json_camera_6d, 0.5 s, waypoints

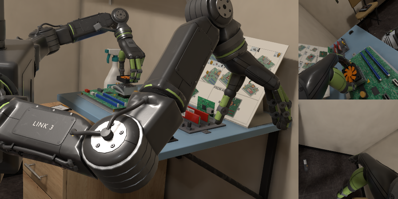R 188 38 834, -8 96 28, 99 4 14, 96, tips 15 -12 123, 21 106 124, 4 106 125, -13 107 122, -28 104 102. L -78 -82 1601, -8 96 28, -60 -27 75, 53, tips 15 -12 124, 24 -80 125, 6 -80 125, -10 -42 56, -22 -42 51. Base. Camera 1253, 7 -96 -28
{"right": {"position": [0.188, 0.038, 0.834], "rotation": [-0.127, -0.291, 0.948, 0.989, 0.037, 0.143], "gripper": 0.096, "thumb": [0.015, -0.012, 0.123], "index": [0.021, 0.106, 0.124], "middle": [0.004, 0.106, 0.125], "ring": [-0.013, 0.107, 0.122], "little": [-0.028, 0.104, 0.102]}, "left": {"position": [-0.078, -0.082, 1.601], "rotation": [-0.793, 0.108, -0.599, -0.604, -0.268, 0.751], "gripper": 0.053, "thumb": [0.015, -0.012, 0.124], "index": [0.024, -0.080, 0.125], "middle": [0.006, -0.080, 0.125], "ring": [-0.010, -0.042, 0.056], "little": [-0.022, -0.042, 0.051]}, "base": [0.000, 0.000, 0.000]}

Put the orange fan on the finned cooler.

{"right": {"position": [0.188, 0.038, 0.835], "rotation": [-0.127, -0.291, 0.948, 0.989, 0.036, 0.143], "gripper": 0.096, "thumb": [0.015, -0.012, 0.123], "index": [0.021, 0.106, 0.124], "middle": [0.004, 0.106, 0.125], "ring": [-0.013, 0.107, 0.122], "little": [-0.028, 0.104, 0.102]}, "left": {"position": [-0.079, -0.073, 1.605], "rotation": [-0.793, 0.112, -0.598, -0.603, -0.278, 0.747], "gripper": 0.038, "thumb": [0.016, -0.027, 0.123], "index": [0.023, -0.072, 0.125], "middle": [0.006, -0.073, 0.124], "ring": [-0.010, -0.042, 0.056], "little": [-0.021, -0.041, 0.051]}, "base": [0.000, 0.000, 0.000]}
